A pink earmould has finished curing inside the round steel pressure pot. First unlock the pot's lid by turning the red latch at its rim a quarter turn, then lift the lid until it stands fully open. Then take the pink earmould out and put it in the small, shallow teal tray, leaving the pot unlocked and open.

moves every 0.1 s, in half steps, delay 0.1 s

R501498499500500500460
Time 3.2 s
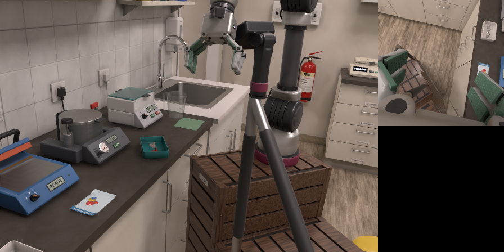C521 R515544464487585450410510542112

R486504515501500499460
R462516541501498496460
R436526569500498494500
R422530585500500494460
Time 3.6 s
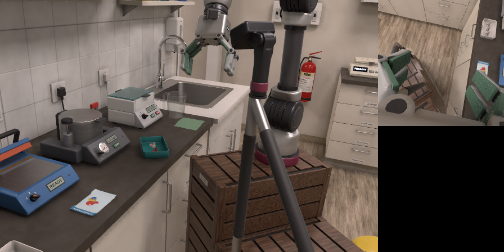C521 R510547470489586450409512541096

R415532598498502496460
R412534604498504496468
R413532610497506497500
R414530611496508499500
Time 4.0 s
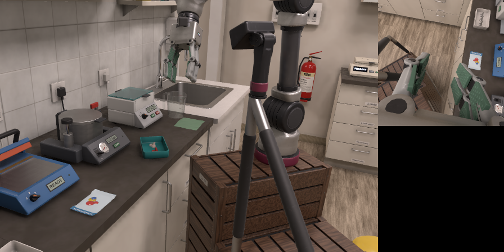C521 R493553489491585448410516542043

R417530614494508500500
R417530614494506500500
R417528614492506503500
R417528614490508505500
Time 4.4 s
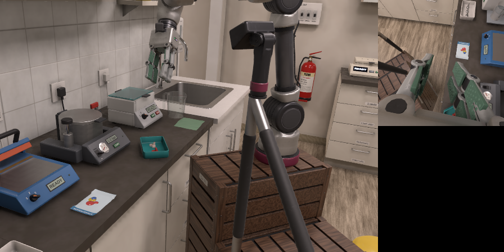C521 R475559512489582444412519544040

R421528615490508507500
R421528615489508509500
R421528615488510513500
R421530615486512515500
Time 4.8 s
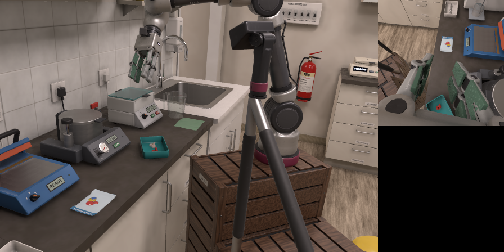C521 R459565536482576438414518547040

R421530615489512517500
R421532615488514519500
R423534614490516520500
R423540614490518523500
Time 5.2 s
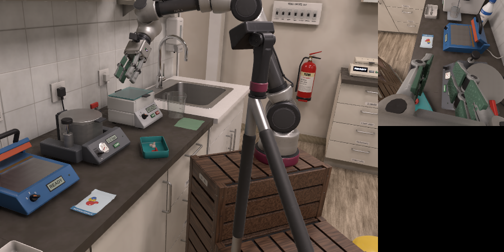C521 R442572559469568434416513553040

R425544608491518524500
R429550604491520524500
R436552588492518523500
R442554569491516522500
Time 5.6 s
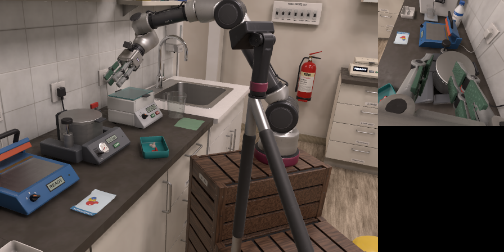C521 R427582581451557434422504562040

R459538541494512516500
R482518516
hold
hold
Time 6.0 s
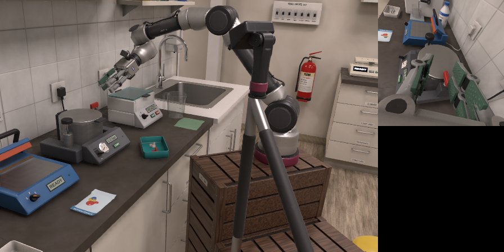C521 R420589589443550435425500567040

R503496497
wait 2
R504494496
hold
R504494496
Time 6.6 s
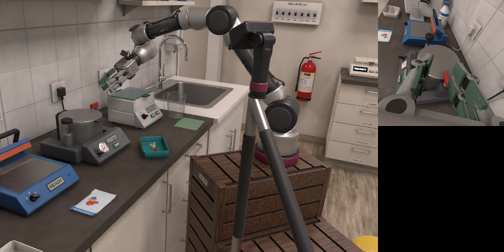C521 R420588588442550436426500567040

hold
hold
R487504496500488500500
R471512496499476501500
R457526493499464501500
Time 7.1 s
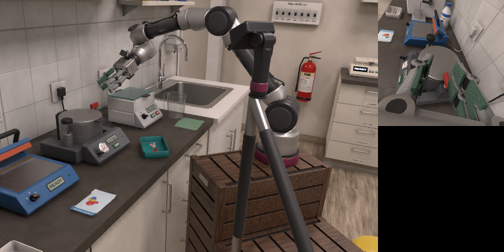C521 R418589588446550433422500563040

R456532489499458501500
R454542485500464500500
R458550483500476500500
R470546483499488501500
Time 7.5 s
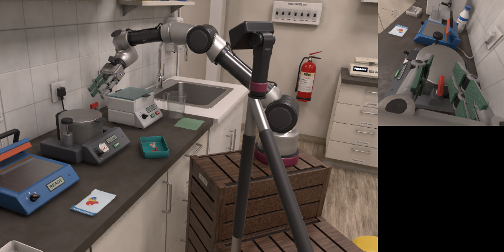C521 R409597586464551422409500542040

R484538485
R495520490
hold
hold
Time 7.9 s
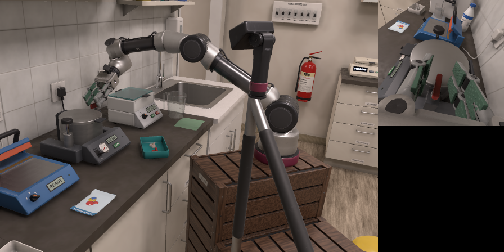C521 R405604583467550420408500539040

hold
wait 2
R503494503
hold
hold
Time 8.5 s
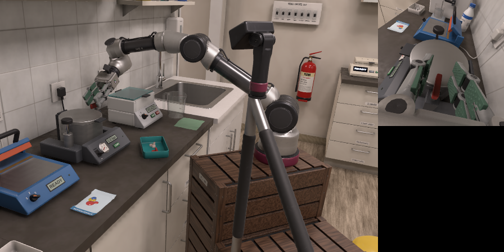C521 R405604584466550420408500539040

hold
R503496497501500501460
hold
hold
R503498500
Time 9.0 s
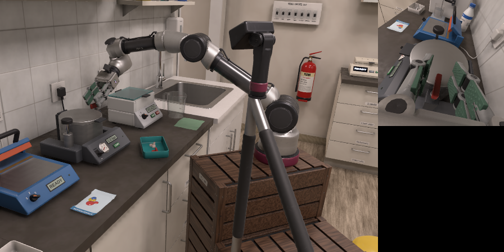C521 R405603583466550420408500539040

hold
hold
hold
hold
R504496498500502500500
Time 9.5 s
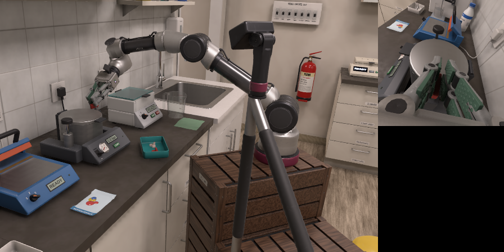C521 R405604584466550420408500539011

R501496499500512500500
R500496500500526500500
R499496501500540500500
R497496503499550499500
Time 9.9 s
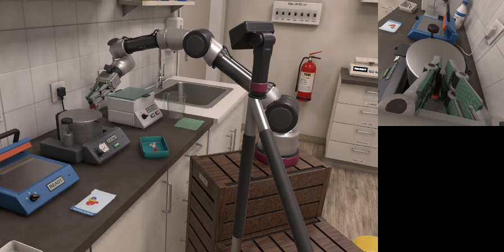C521 R405604584457550425413499549011

R496496504500554497500
R496496504500556497500
R497496506501558499500
R499496504500558500500
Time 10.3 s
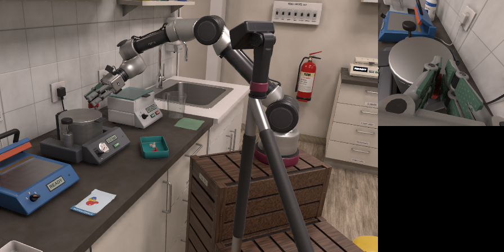C521 R403604585432549446437500578011

R500496506500560500500
R499496507499560499500
R500496508500560497500
R502496507500558497500
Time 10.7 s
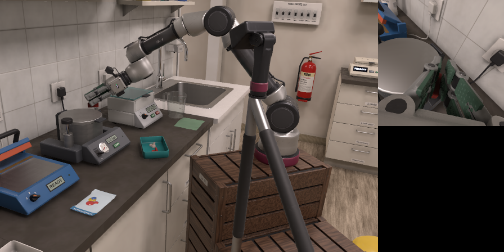C521 R402603587415549482479500598011

R503496508500558497500
R506498508500556497500
R506498508501552499500
R506498508501548501500
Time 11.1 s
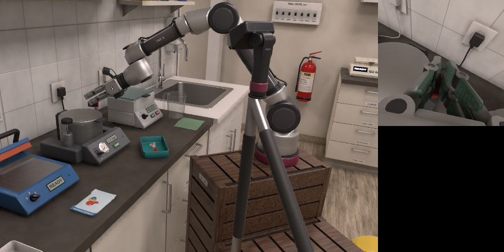C521 R402603588415551512514500599011

R507496507502544504500
R507496507502536504500
R506496503503520503500
hold
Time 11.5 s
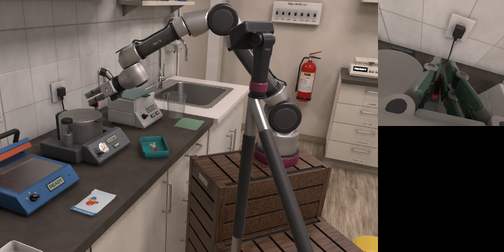C521 R403603589420549535541501591011

hold
hold
R506496503500504500539
hold
hold
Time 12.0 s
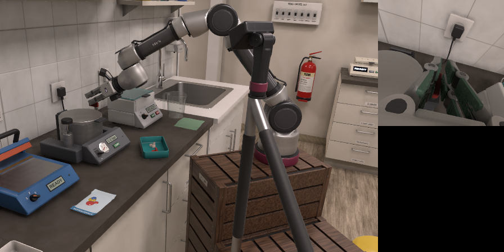C521 R403603589420549536541500591011

hold
hold
hold
R501498499
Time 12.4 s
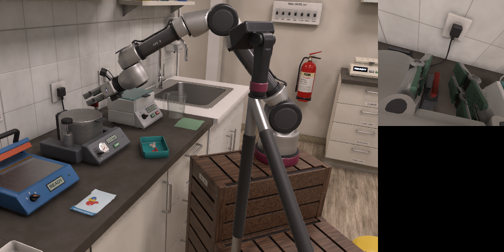C521 R403603590421549537542500591050

hold
R511486491507494495500
R527464479518486492500
R544450464531480487500
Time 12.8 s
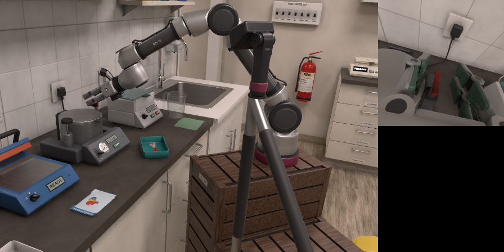C521 R405601588421549536539494592050

R555454452539474481500
R556468442543470477500
R554478441547466473500
R550488440551464471500
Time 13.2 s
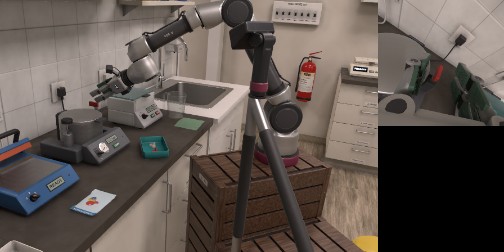C521 R414595579420549535521468592050

R547494440554462471500
R543500439557460471500
R538506437557458471500
R534514436557458471500
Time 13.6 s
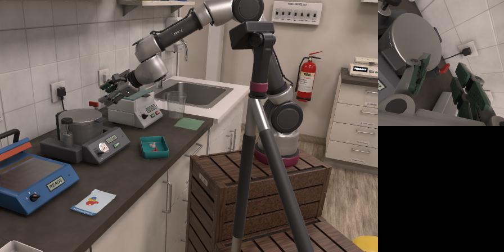C521 R423594568421551534489434574050

R530526435557458471500
R514540440554458471500
R496558451548462471500
R479562470534472477500
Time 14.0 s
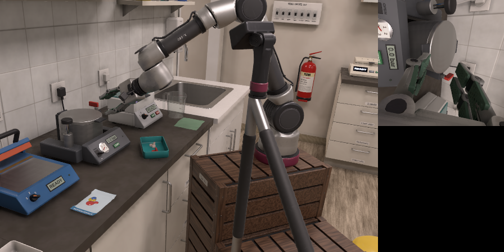C521 R427603555422555532454417532050

R473552491519486485500
R472536507
R472524513500502497500
R475510510
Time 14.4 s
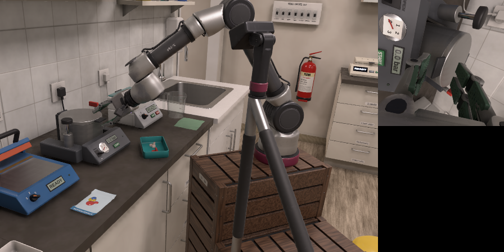C521 R421611554424557532447418522050

R481496509
R490476505
R496456502
R497430500502500504500
